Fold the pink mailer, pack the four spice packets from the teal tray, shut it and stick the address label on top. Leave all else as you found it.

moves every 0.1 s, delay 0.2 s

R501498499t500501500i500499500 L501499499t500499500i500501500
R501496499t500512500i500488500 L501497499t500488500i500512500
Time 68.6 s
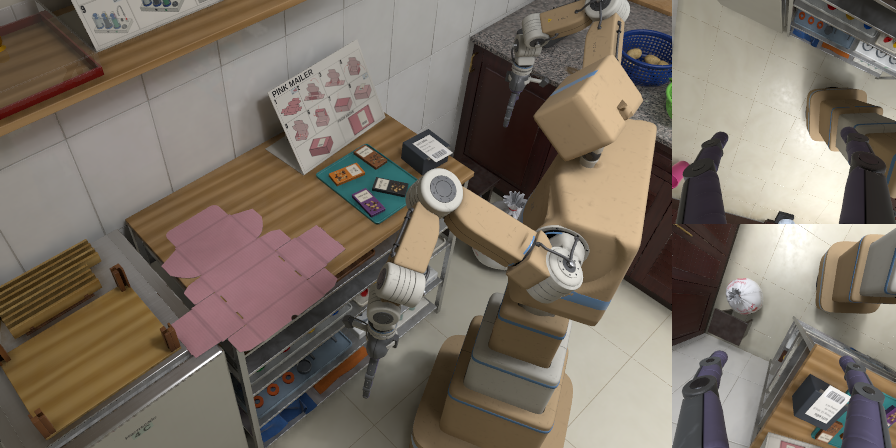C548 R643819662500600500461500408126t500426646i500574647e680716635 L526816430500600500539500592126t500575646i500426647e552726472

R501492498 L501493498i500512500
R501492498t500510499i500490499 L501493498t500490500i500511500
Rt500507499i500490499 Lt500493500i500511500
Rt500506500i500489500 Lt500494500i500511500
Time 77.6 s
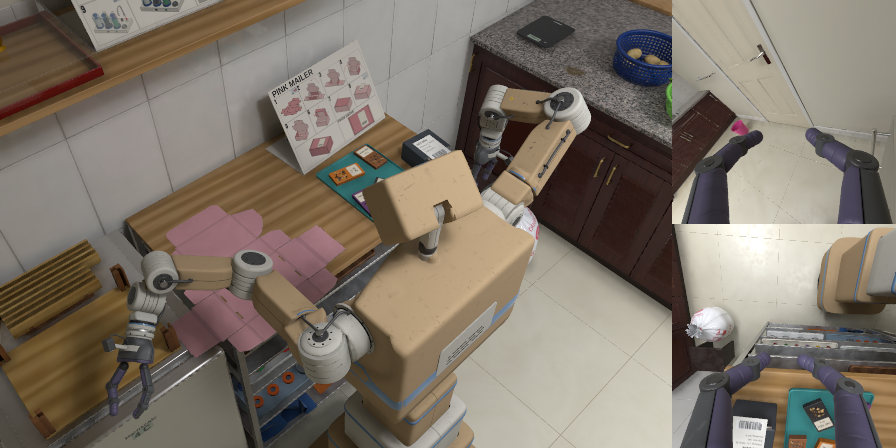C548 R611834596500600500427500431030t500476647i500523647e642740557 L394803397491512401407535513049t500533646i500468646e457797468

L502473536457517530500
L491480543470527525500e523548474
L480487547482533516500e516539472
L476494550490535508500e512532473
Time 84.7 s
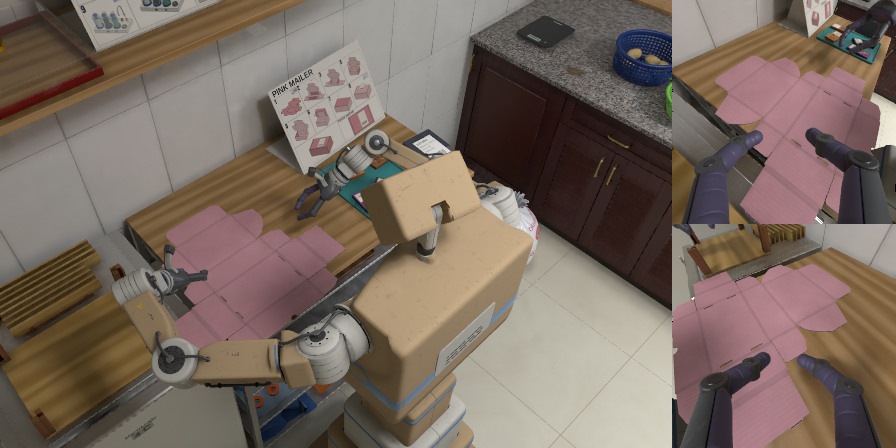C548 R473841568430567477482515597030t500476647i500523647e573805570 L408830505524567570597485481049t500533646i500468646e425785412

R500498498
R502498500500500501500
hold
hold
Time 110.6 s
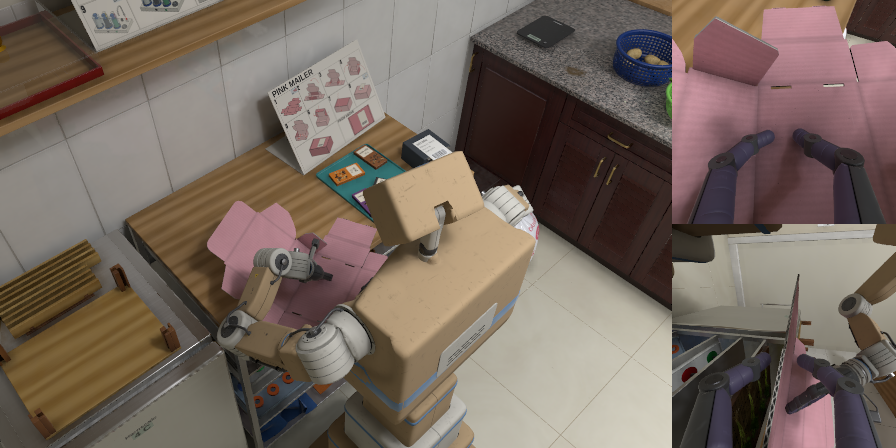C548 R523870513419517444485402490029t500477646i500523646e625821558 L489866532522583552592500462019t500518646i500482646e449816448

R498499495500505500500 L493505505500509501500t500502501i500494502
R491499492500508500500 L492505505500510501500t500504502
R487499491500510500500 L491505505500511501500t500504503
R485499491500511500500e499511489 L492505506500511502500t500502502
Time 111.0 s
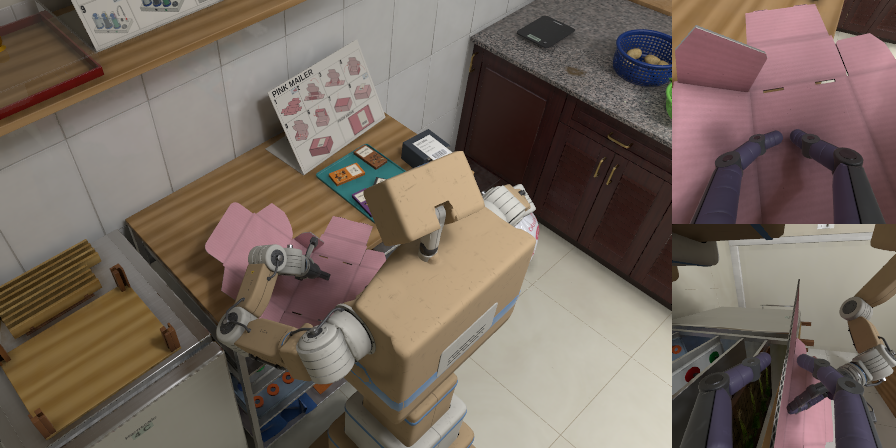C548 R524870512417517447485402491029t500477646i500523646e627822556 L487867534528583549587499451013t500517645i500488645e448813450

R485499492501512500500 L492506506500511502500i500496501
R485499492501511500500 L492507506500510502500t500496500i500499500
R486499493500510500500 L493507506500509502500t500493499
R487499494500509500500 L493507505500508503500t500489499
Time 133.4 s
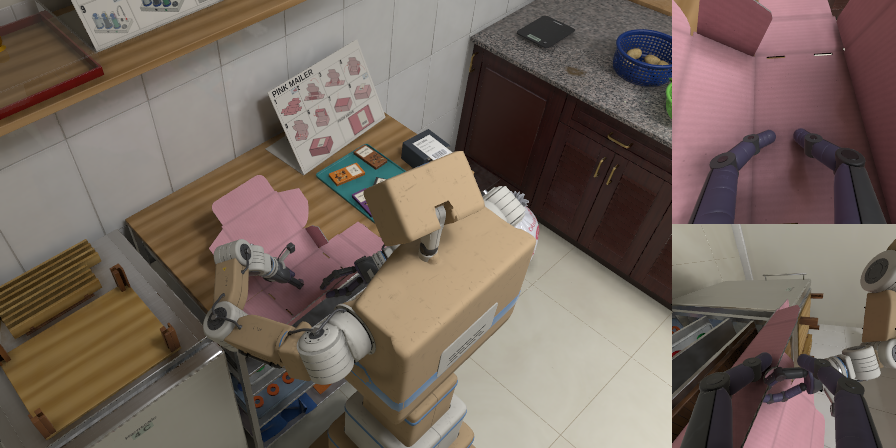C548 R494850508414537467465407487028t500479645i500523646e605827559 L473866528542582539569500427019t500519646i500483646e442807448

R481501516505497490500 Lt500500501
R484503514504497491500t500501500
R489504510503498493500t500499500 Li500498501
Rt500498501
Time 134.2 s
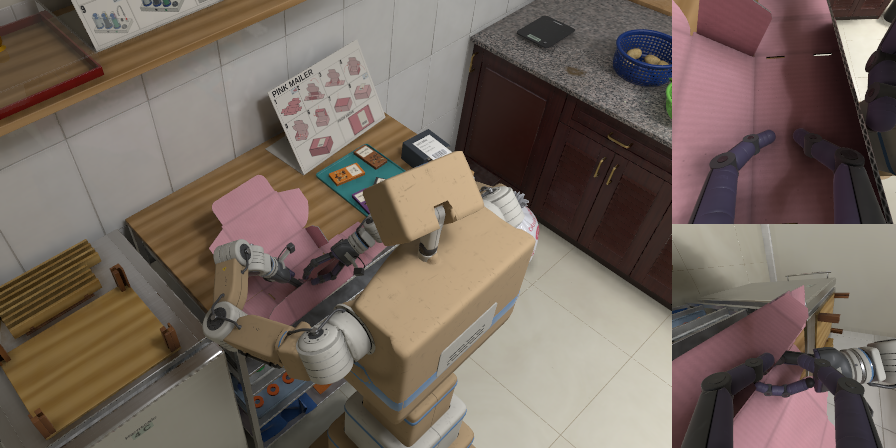C548 R487850514421551465453414480026t500481645i500523646e592820565 L473866528542582539569500427019t500519646i500483646e442807448

R521502482496504510500t500496502
R520506482497503509500t500496501 Lt500500502
R519509483498503507500
R516511485499503505500t500499500
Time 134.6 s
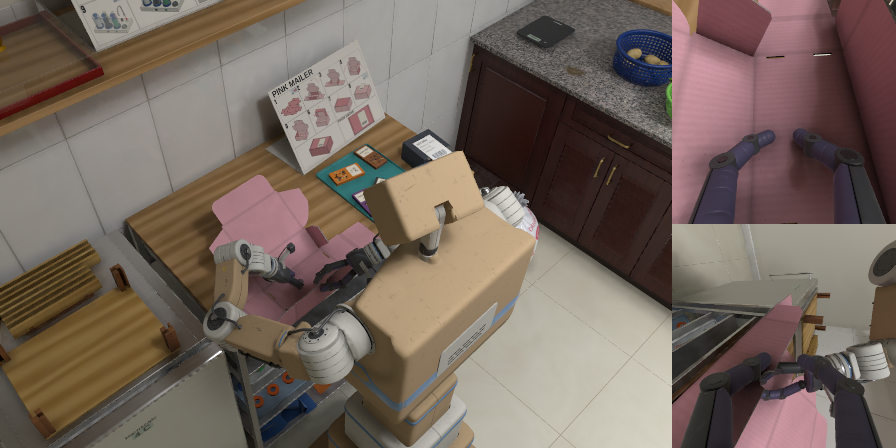C548 R496850506413535467467406488031t500476647i500523646e607828557 L473866528542582539569500427019t500518646i500482646e442807448

R512510489499502504500t500501499 Li500498501
Rt500502499 Lt500501501
R501501498
Rt500501500
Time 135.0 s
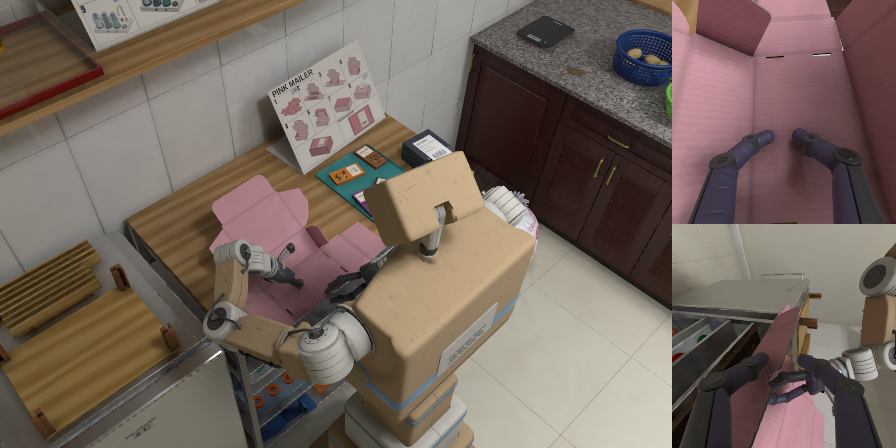C548 R501854502410530469472405490031t500476646i500523646e614832551 L473866528542582539568500427019t500518646i500481647e442806448

hold
Lt500501501
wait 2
Lt500502500
R499500498
Li500498501
Lt500501501
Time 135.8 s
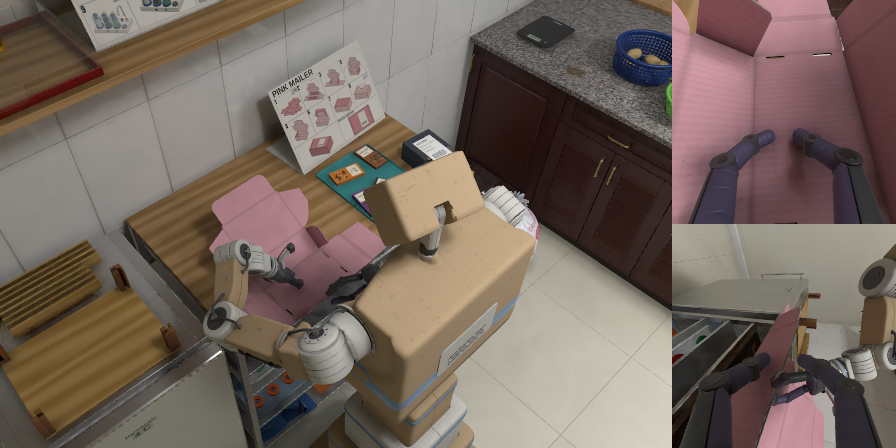C548 R501854502410530469472405490030t500477646i500523646e614832551 L473866528542582539569500427020t500519646i500483646e442807448

hold
hold
R516499518494496494500e509476525
R531499537489493489500e521455542 Li500497502
R539500548486491486500e526446542
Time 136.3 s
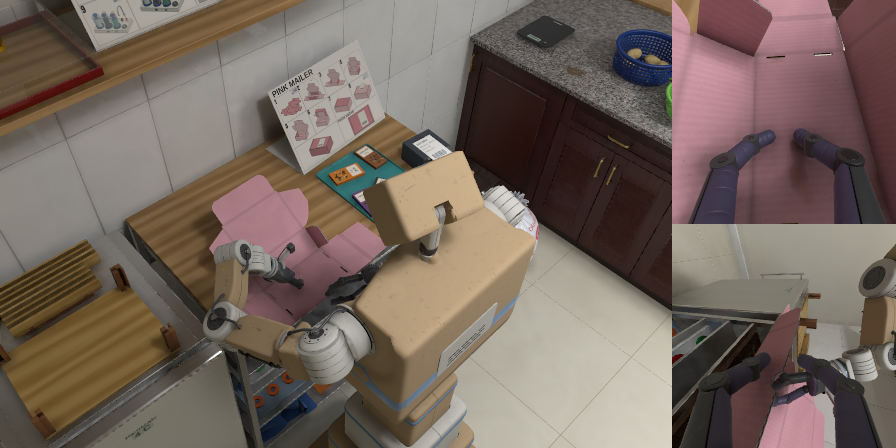C548 R503854504411531466470405492030t500477646i500523646e615829554 L473866528542582540569500427020t500519646i500482646e443807448

R538501546486491486500e524451529
R538501547486491486500e520457520 Lt500500501
R536501544487492487500e514465514 Li500496501
R525503535492494490500
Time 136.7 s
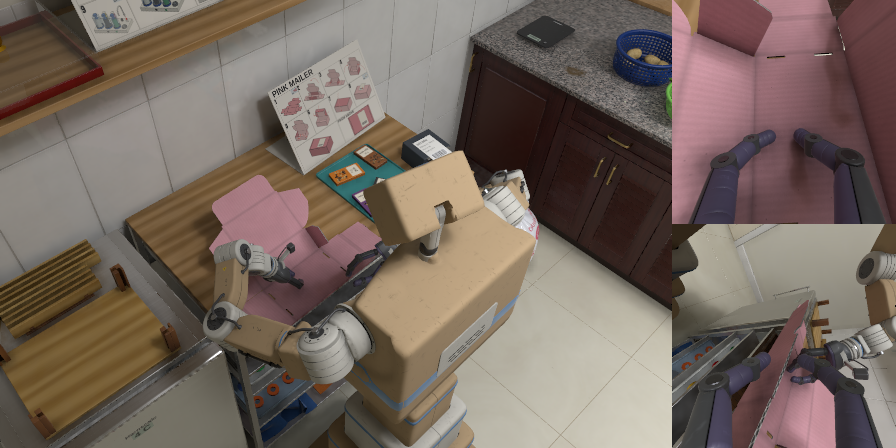C548 R521855526425540447450414507030t500477646i500523646e625809567 L473866528541582539569500427020t500519646i500483647e442807448

R512507523497496495500
R505509516500497497500
R503508515501497497500 Li500496502
R494499516498500494500 Lt500500502
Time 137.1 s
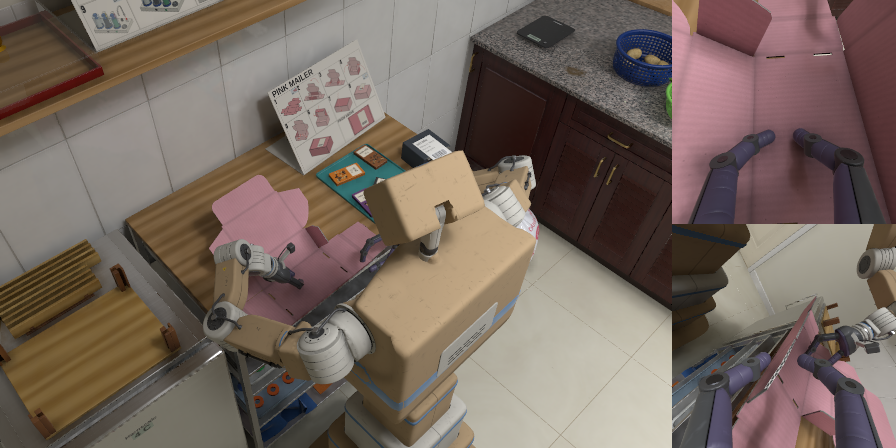C548 R526858535431542442443418508030t500477646i500523646e626804570 L473866528542582539569500427020t500519646i500482646e442807448

R484491518493503491500
R476488515491505488500
R473488511490506487500 Lt500501501
R470490505491505486500
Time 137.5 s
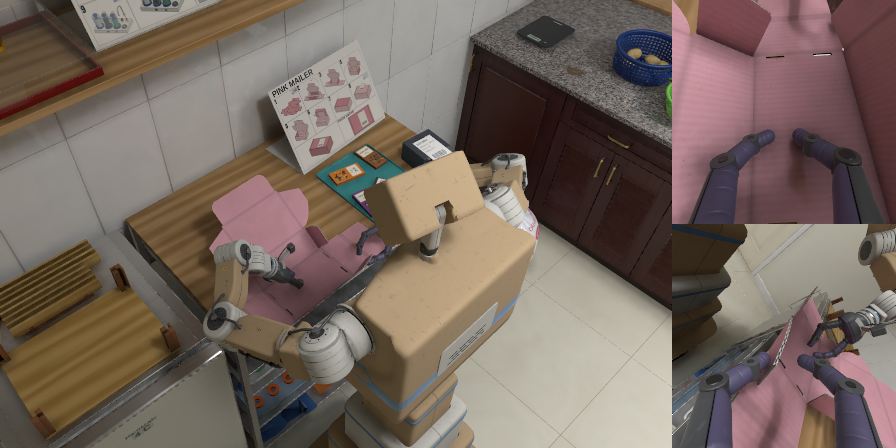C548 R520856543435546440433428518031t500475646i500523646e619804572 L473866528542582539569500427019t500518647i500482647e442807448

R469494499492503486500 Li500496501
R470497492494502487500
R472500486495501488500t500503499
R476504481497500489500 Li500496501
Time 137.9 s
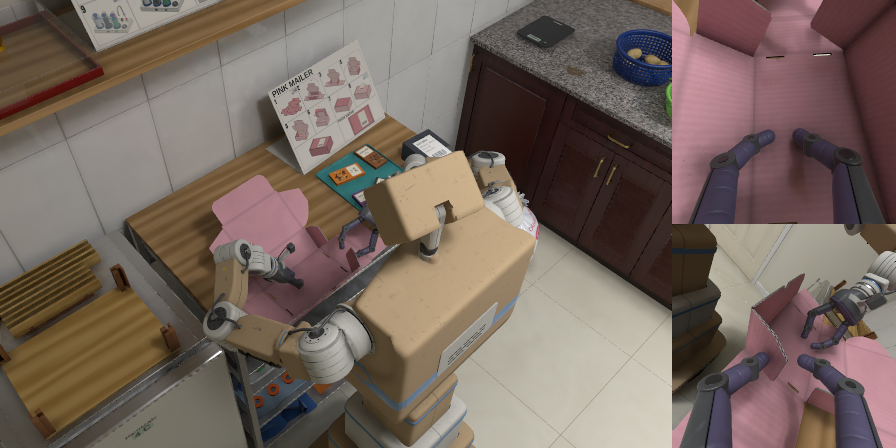C548 R508854542441551437422445528032t500475646i500523646e604805575 L473866528542582539568500427019t500518646i500482647e442806448

R481508477498499491500
R487511475500498493500t500501500 Lt500502501
R493511476500498495500 Lt500502500
R497511478501498496500
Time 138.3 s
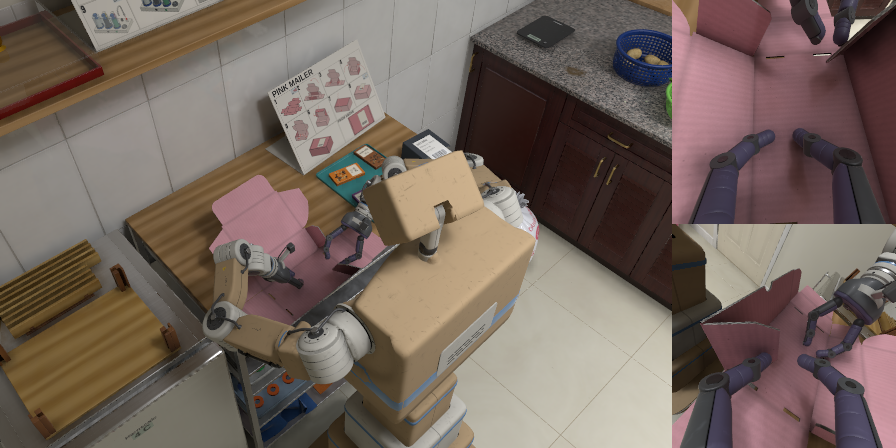C548 R501857534449556435415455528029t500478645i500523646e591806574 L473866528542582539568500427019t500518646i500482647e442807448

R501511481501498496500t500499501 Li500496501
R501507488
R499502496500501498500t500498501
R492499501498509492500
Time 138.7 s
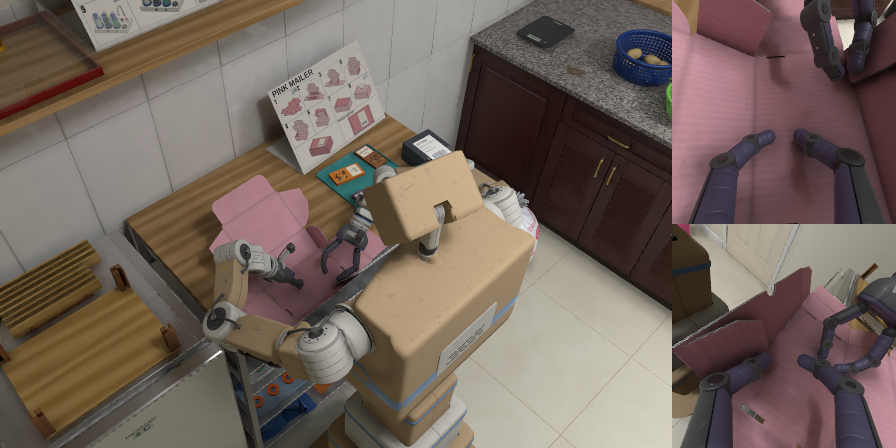C548 R501862527453559434412459526028t500478646i500523646e587809572 L473866528542582539569500427020t500519646i500482646e442807448

R484499504496518485500
R479500506495523481500t500498500
R478500506495525480500 Lt500501502i500495502
R478499506496525481500e478494497
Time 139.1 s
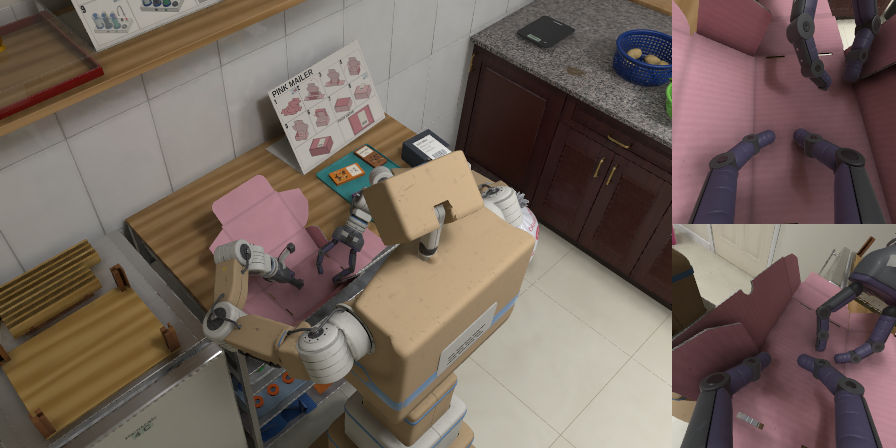C548 R495862529451564441414477546030t500477646i500523646e583809571 L473866528542582539569500427020t500519645i500482646e442807448

R479500505497523481500
R486503503500514486500
R491506500504506491500t500501500
R496508499506501494500
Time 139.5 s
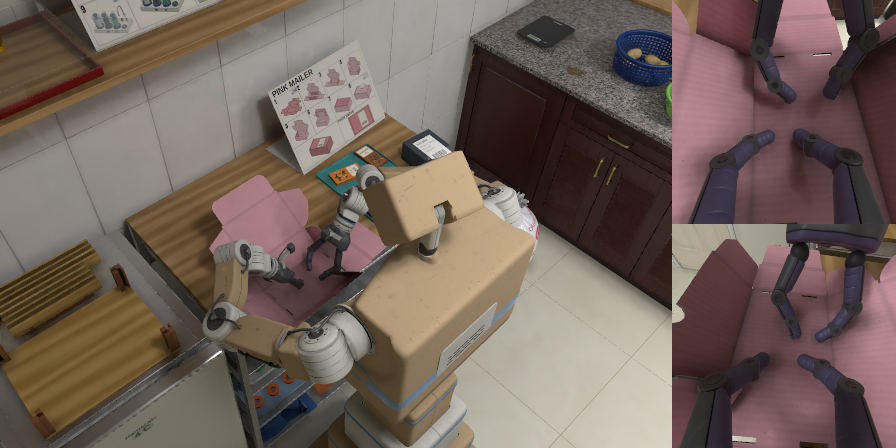C548 R487863532453574452429500570031t500476646i500523646e573807569 L473866528542582539568500427020t500518646i500482647e442807448

R498508499505500496500
R499506499
R500505499
R500505499
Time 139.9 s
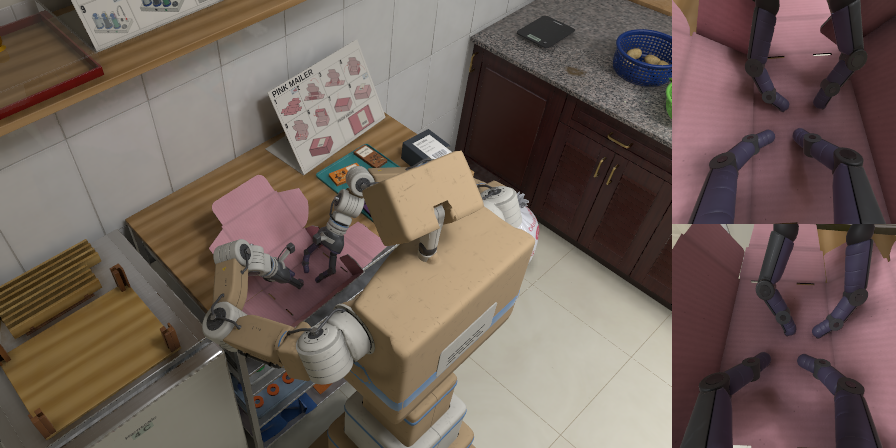C548 R486866532457580457429500571030t500476646i500523646e569805567 L473866528542582539569500427020t500518646i500482647e442807448

hold
R500505499
hold
Ri500500501 L498507496t500508501i500491501
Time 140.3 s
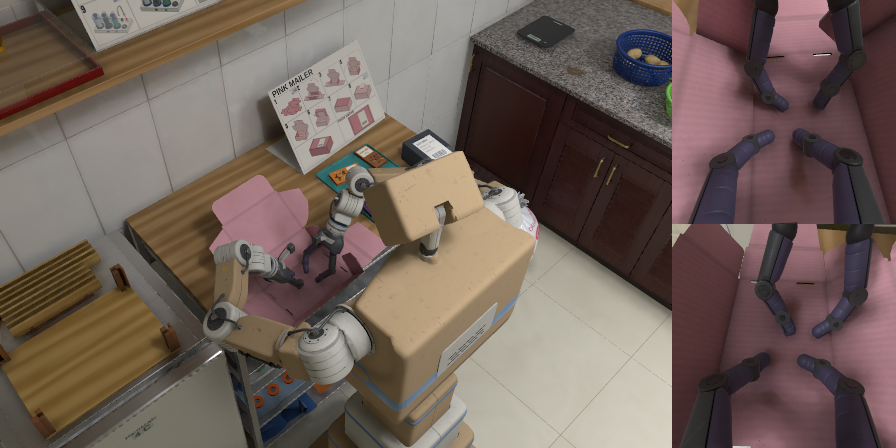C548 R486867532457579457429500571030t500476646i500523646e568805567 L473866528542582539569500427020t500518646i500482647e442807448

R500506499500503499500t500502500i500497500 L494499492500499501500t500509501i500490501
R500507498499504498500t500506498i500492498 L488488485502498499500t500509501i500489501
R500508498500503498500 L477481474506499496500t500507501
R502507497t500506499i500495499 L466479464508499493500t500500499i500501500e476495451
L458485458509499491500t500497499i500505499e477492445
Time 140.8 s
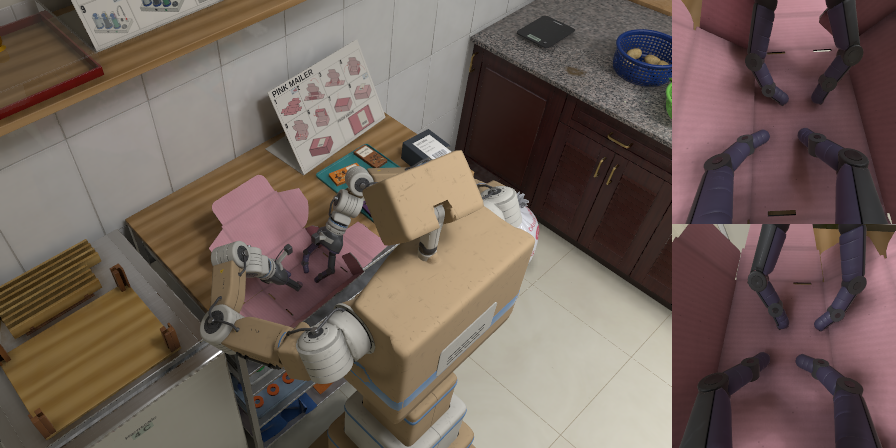C548 R485867532457579457432502573026t500477645i500520645e568806567 L470864524542581541570500429037t500526647i500472647e438807440

Ri500495500 L454491459509498491500t500496499e484493450
Ri500496500 L452498467507496493500e491494463
Rt500501500i500498500 L452504476504493494500
Rt500500501i500500501 L458509492501491495500i500501500
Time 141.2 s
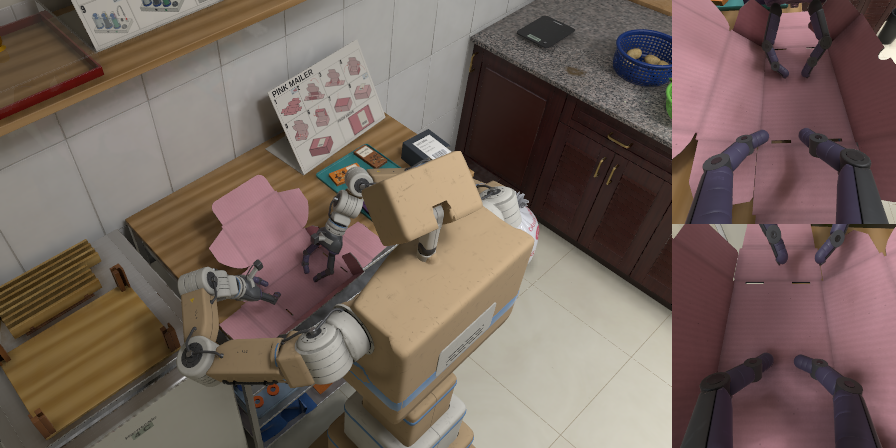C548 R485867532457580458432502574022t500480645i500519645e568806567 L452859508549570552572501430032t500524646i500476647e431804419

Rt500499500i500501501 L466511507498489495500
Rt500499501 L475513519495488495500
Rt500498501i500502502 L484512523494489495500
Ri500503502 L498507519495493497500
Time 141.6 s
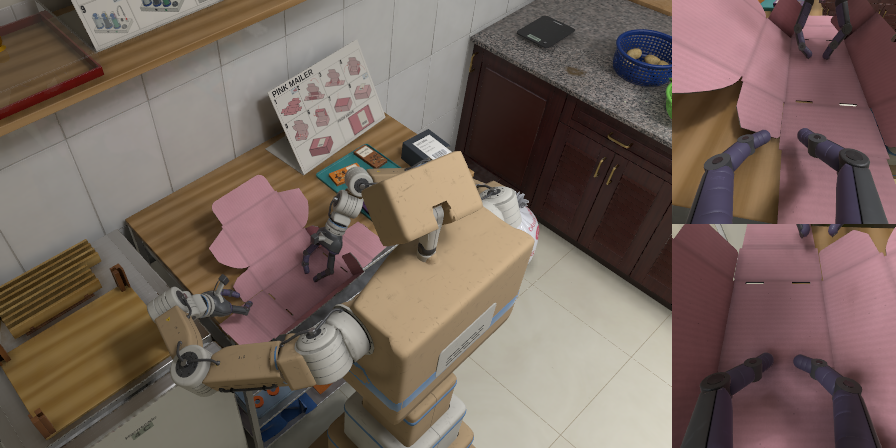C548 R485867532457580458432502574022t500479645i500518644e568806567 L435863507547566559581495441030t500524646i500477647e431803423

L511502512
L517499508
L518498504
Rt500498501 L518491496503501501500
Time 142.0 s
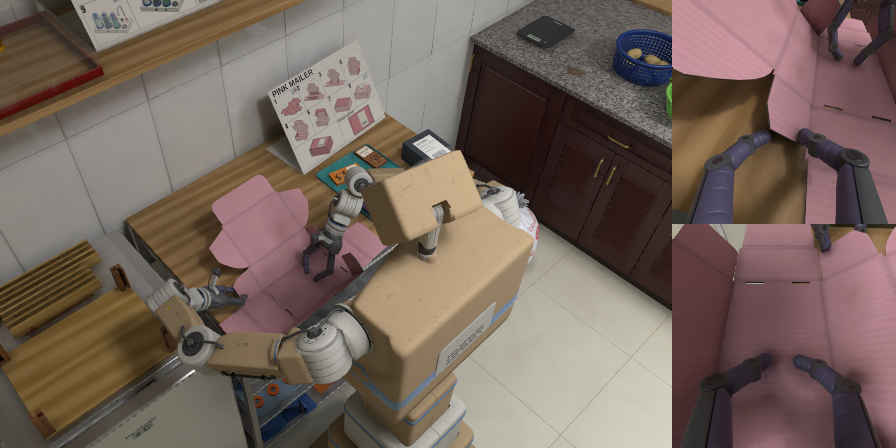C548 R485867532457580458432502573022t500479645i500518645e568806567 L434866514545567559585489448030t500524646i500477647e433804429

Ri500504502 L518485488506503501500
L520482486508505501500
L523482489508505501500
L525483497507504500500
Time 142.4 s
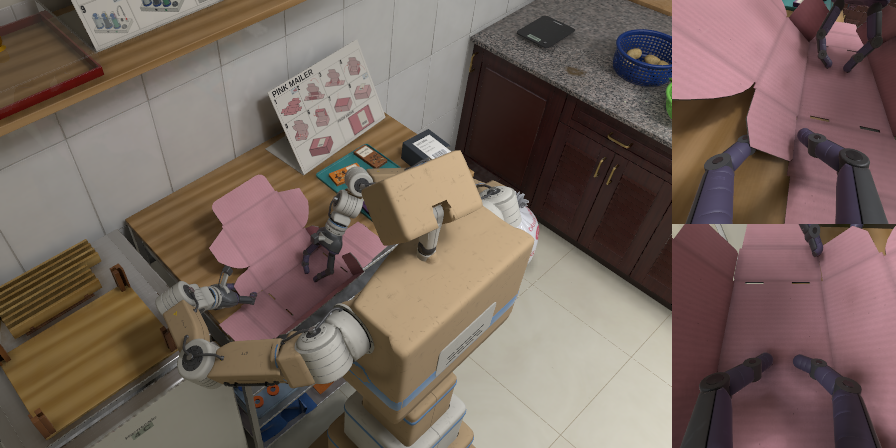C548 R485867532457580458432502574022t500479645i500518645e569806567 L441862512545565561584493446031t500524646i500476647e433808419

L527485503506503499500
L528490510505503499500i500503499
L527496514504502500500
L525502518
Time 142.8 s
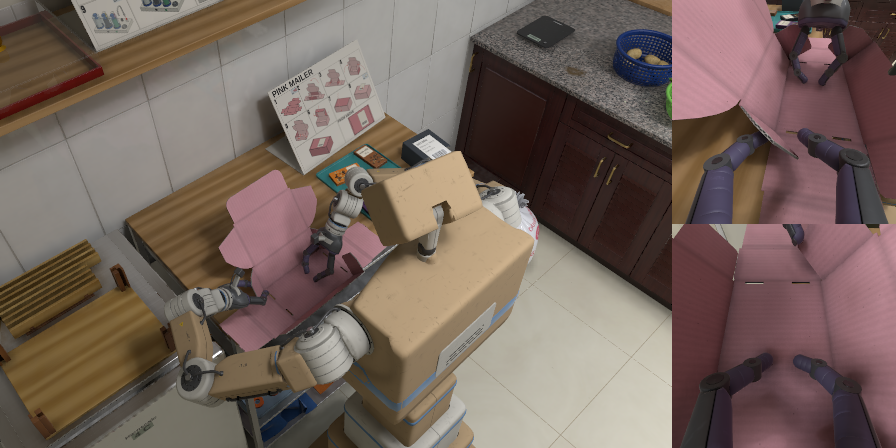C548 R485867532457580458432502574022t500479645i500518645e568806567 L451856511548559565581498441032t500524646i500475647e434811414

L522508519500501501500i500502500
L517512520499501502500
L511514518498501502500
R502507498500500499500 L507516515498500502500i500499501
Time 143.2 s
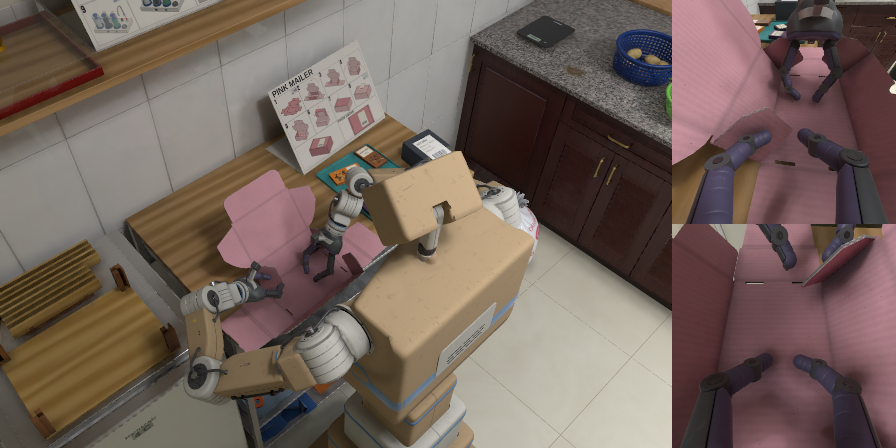C548 R485867532457580458432502574022t500479645i500518645e568806567 L461858519549559565580500439028t500524646i500479646e437814421

L504514512498500502500i500498501
L502508507
L500501501
L497490492501499499500i500497501
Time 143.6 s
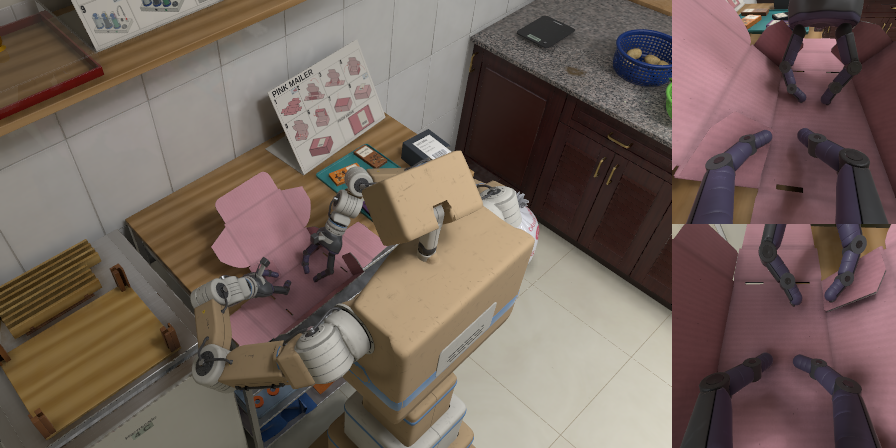C548 R485867532457580458432502574022t500479645i500518645e568806567 L463864525548561563579501439028t500524646i500479646e439815428

L493479484503499498500e491493481
L488477478504500497500
L483481477503500497500i500498500
L479489478500500498500i500499500
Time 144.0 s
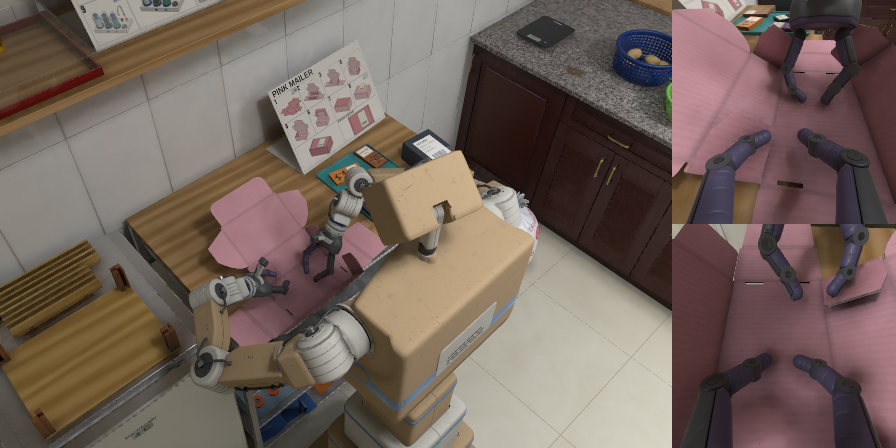C548 R485867532457580458432502574022t500479645i500518645e568806567 L460858519549558565580501440030t500524646i500477647e436813420

L477495481497499499500i500500499
L484498488
Li500501500
L501499499
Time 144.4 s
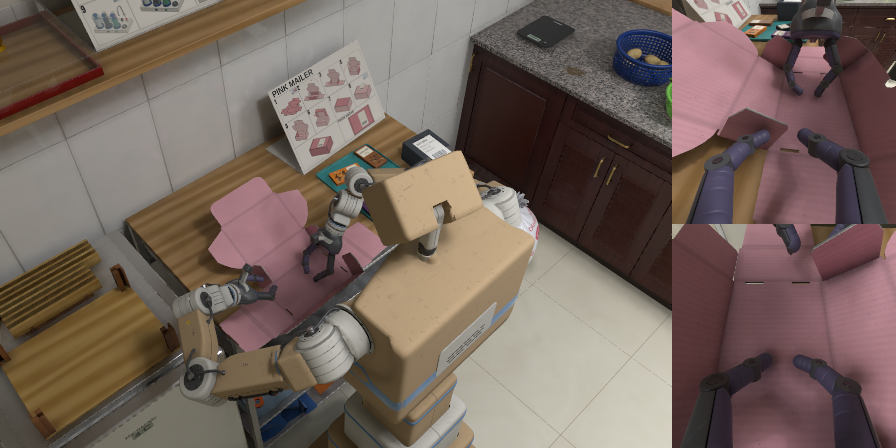C548 R485867532457580458432502574022t500479645i500518645e568806567 L452855512549558565581498441031t500524646i500476647e434810415

hold
hold
hold
hold
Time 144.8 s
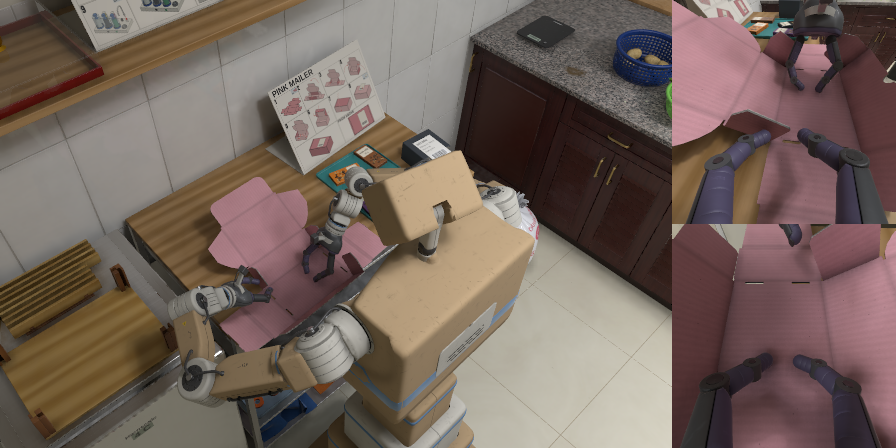C548 R485867532457580458432502574022t500479645i500518645e568806567 L452855512549558565580498441030t500524646i500477647e434810415

L498499478506509508500
L497499457512518515500
L502501448514521516500
L509505451513520515500
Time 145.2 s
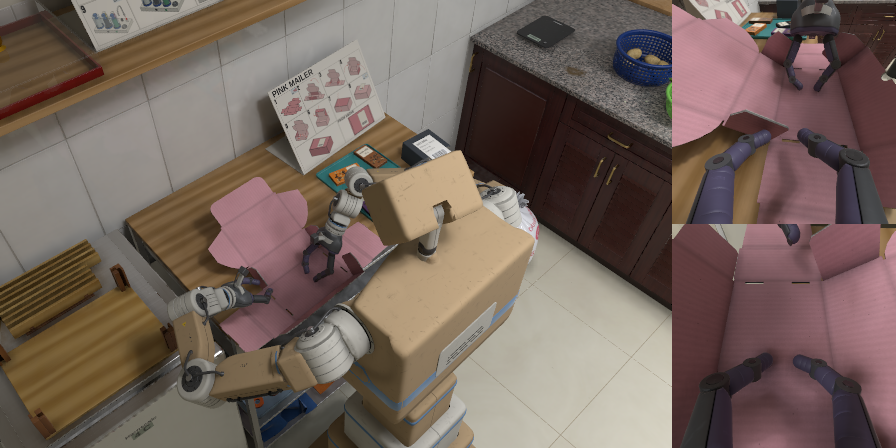C548 R485867532457580458432502574022t500479645i500518645e568806567 L451855506550559564575507434030t500524646i500477647e433808407

L518509459511516514500
L526512467510512511500
L531514469509511510500
L531514472508510509500
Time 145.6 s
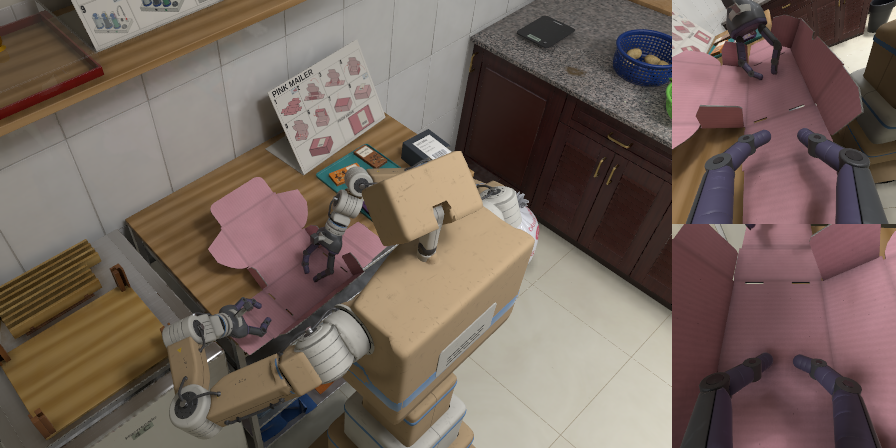C548 R485867532457580458432502574022t500479645i500518645e568806567 L457859486553559561550537421030t500524646i500477647e435806391

L523507487505506506500
L515501503502502502500
L511497512
L508496514
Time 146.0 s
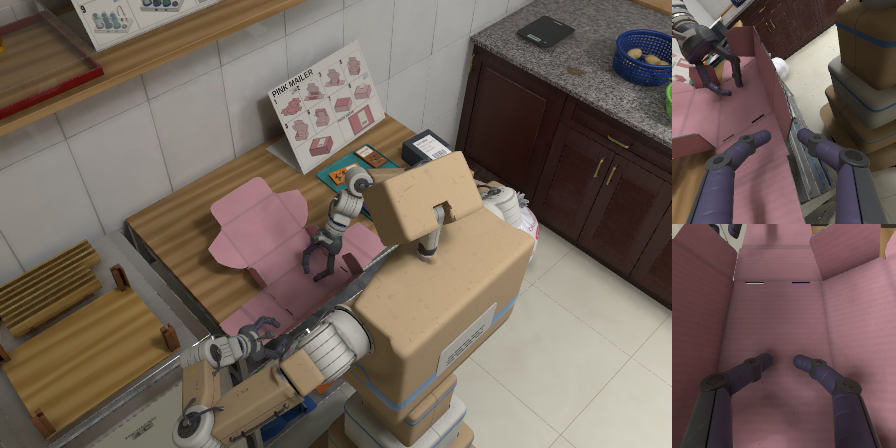C548 R485867532457580458432502574022t500479645i500518645e568806567 L467863480553559561539547421030t500524646i500477647e437806384

L499490515501501499500
L490484517501502499500
L488482521502502499500
L493484525502503498500
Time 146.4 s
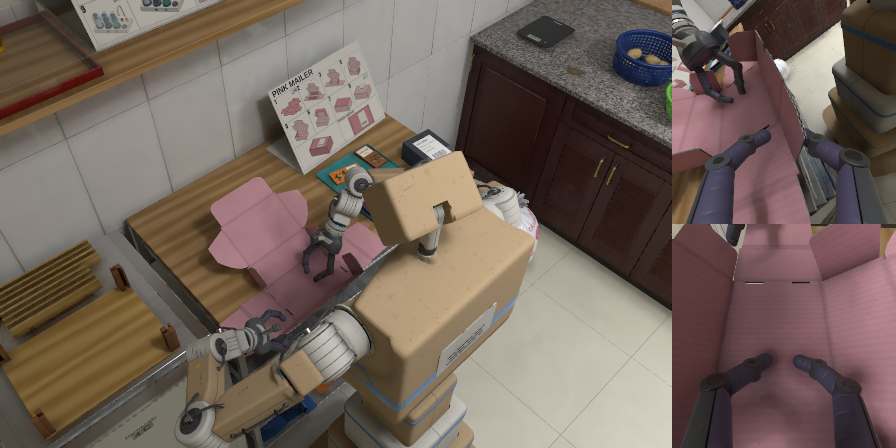C548 R485867532457580458432502574022t500479645i500518645e568806567 L467860485555558561538547421030t500524646i500477647e436808390

L500486528501505499500
L506490529500506500500t500498500
L512494528500506500500t500497500e496501537
L517498525500506501500
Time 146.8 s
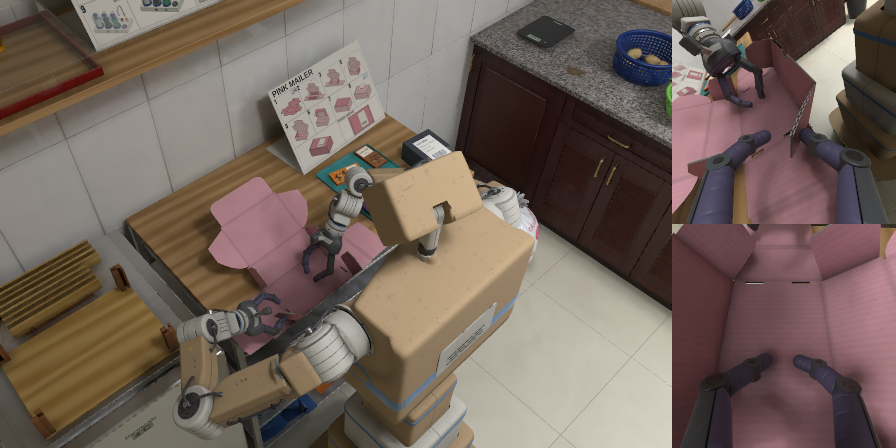C548 R485867532457580458432502574022t500479645i500518645e568806567 L465855496559556559534548419031t500525646i500477647e434809403

L521503521499506502500t500497499
L523507516498506502500
L523510511498505503500
L523512507498505503500
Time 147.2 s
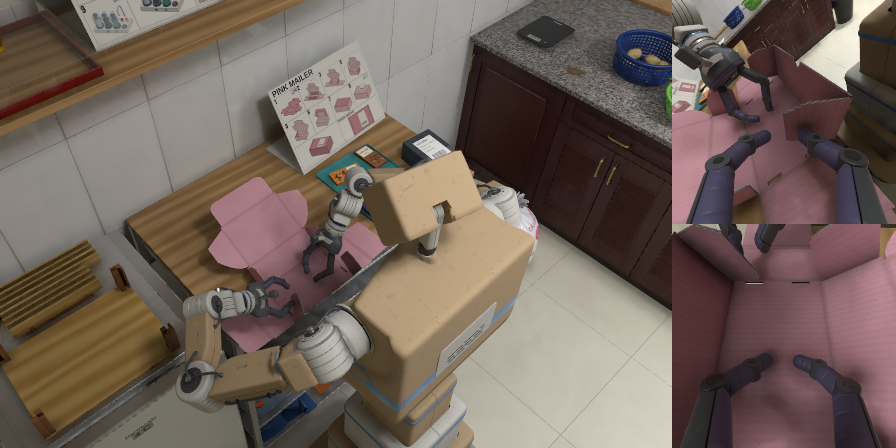C548 R485867532457580458432502574022t500479645i500518645e568806567 L473856506564557551525547416028t500522646i500477647e434810416

L521513503498505503500t500501500
L516511500499503502500
L511507498499502501500t500502501
L503501498
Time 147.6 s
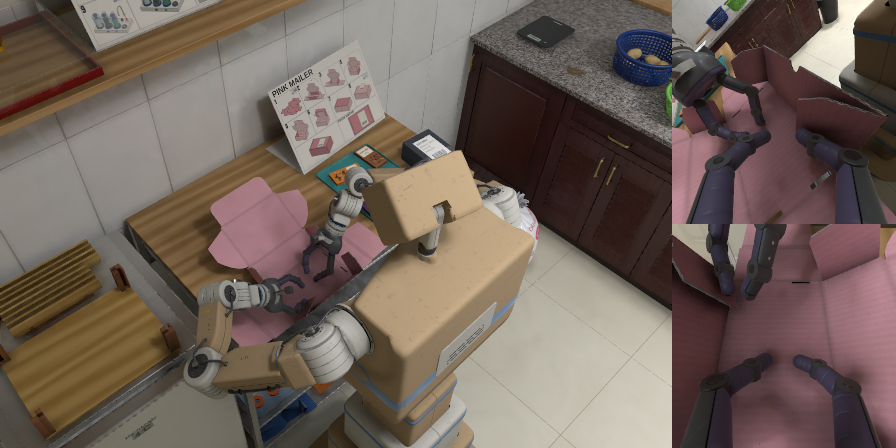C548 R485867532457580458432502574022t500479645i500518645e568806567 L481860508565561546518546413028t500521645i500477647e436813422

L492492498501498499500t500503501
L483484496502495498500
L478482492502494497500
L477484488502494497500
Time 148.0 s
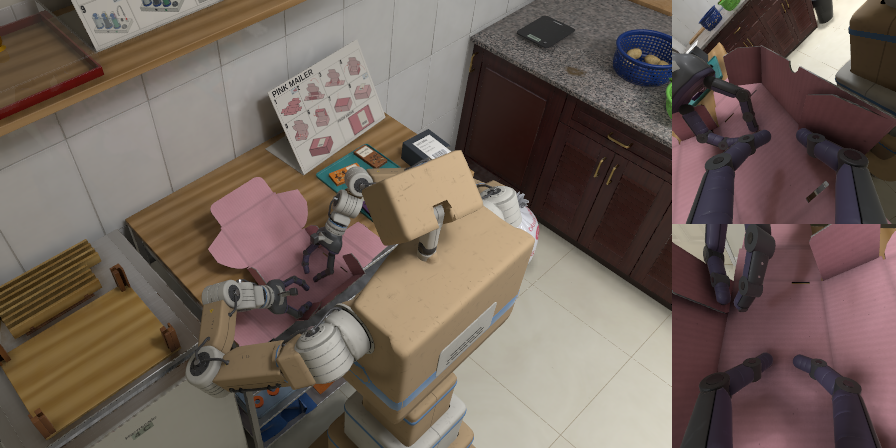C548 R485867532457580458432502574022t500479645i500518645e568806567 L479859507564560548520547414029t500523646i500477647e435812420

L478488485502494498500
L480490484502494498500
L488494489t500499500
hold
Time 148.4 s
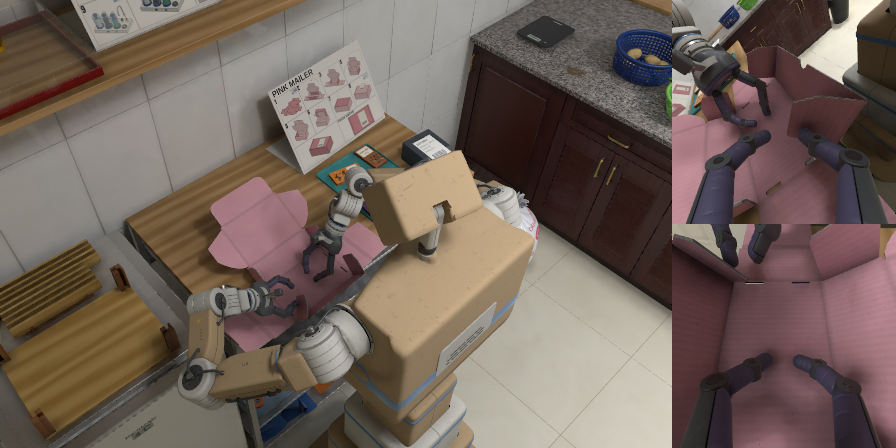C548 R485867532457580458432502574022t500479645i500518645e568806567 L470854503562557554529548417030t500524646i500477647e433809409

hold
hold
hold
hold
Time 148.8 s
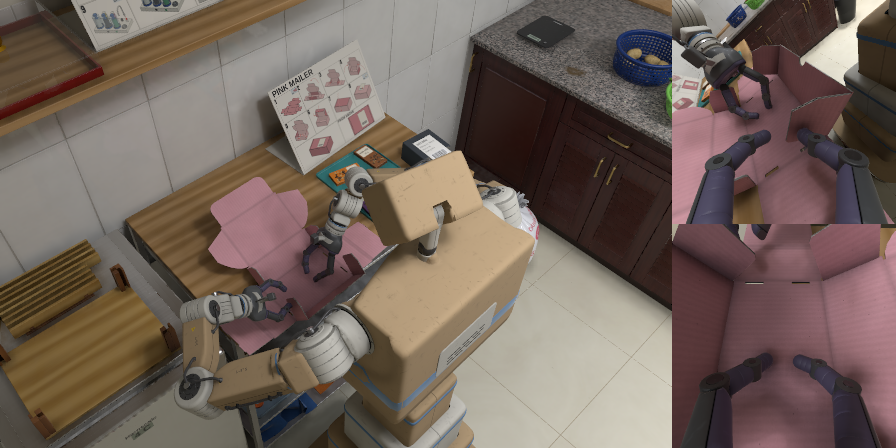C548 R485867532457580458432502574022t500479645i500518645e568806567 L468853501562556555530548418029t500523646i500477647e433809408

L484501493496489495500t500512500i500489500
L469503485492479490500t500514500i500486500
L468504478491474486500
L478504475493474483500
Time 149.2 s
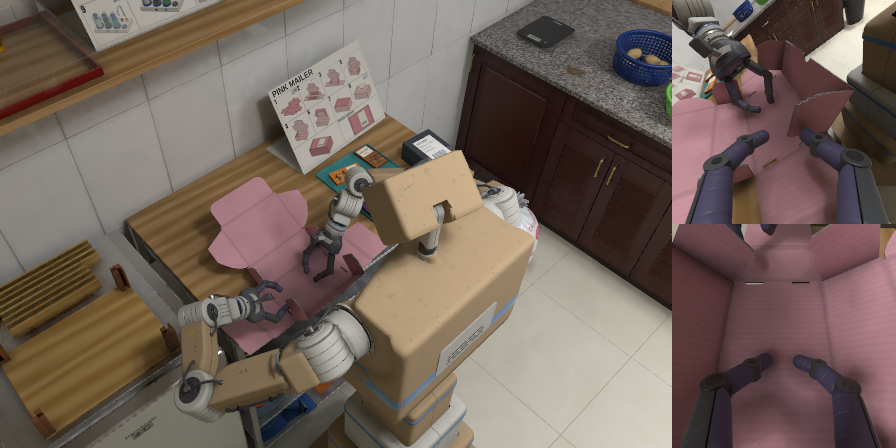C548 R485867532457580458432502574022t500479645i500518645e568806567 L462854498557555561545541421046t500533646i500469647e434809402

L487505472496474481500
L494505469497473480500e517492448
L500506468500474481500
L504507466503474482500
